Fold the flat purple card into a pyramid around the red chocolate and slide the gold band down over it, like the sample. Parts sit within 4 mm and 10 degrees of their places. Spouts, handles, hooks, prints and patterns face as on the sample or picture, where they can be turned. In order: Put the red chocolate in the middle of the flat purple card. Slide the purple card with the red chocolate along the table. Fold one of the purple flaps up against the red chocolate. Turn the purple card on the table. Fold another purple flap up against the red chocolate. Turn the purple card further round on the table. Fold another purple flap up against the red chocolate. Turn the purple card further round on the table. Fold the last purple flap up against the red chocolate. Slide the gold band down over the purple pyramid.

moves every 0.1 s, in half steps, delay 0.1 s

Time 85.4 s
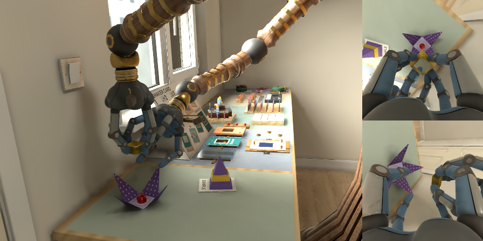C514 R469574458453547425422438509096t500442679i557500679m500557679r443500679e578512577 L463565448500600500447500415047t500533678i534501678m500466678r466501678e540457388

R501492494t500512500i488500500m501488500r512500500
Rt500512500i488501500m501488500r513500500
Rt500501499i498501499m501499499r502500499
R504498502t500498500i498501499m501499499r501500499 L503496504
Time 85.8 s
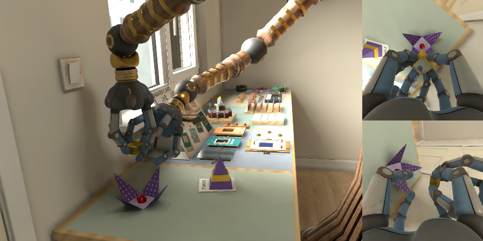C514 R468573457453547425422438509072t500455679i546499679m499547679r455500679e577512576 L463565448500600500447500415047t500533678i534501678m500466678r467501678e540457388

Rt500497500
hold
Li497500499r503499499
Lt500499499i498500499m500502499r501499499
Lt500501500i501500500m500499500r499500500
hold
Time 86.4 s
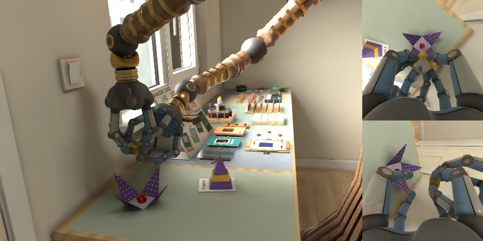C514 R468573457453547425422438509074t500453678i546499679m499547678r456500678e577512576 L463565448500600500447500415048t500534678i534501678m500466678r466501678e540457388

Lt500502500i502500500m500498500r498500500
Lt500502500i503500500m500498500r497500500
Lt500503500i504500500m500496500r496500500
Lt500509500i509499500m500491500r490499500
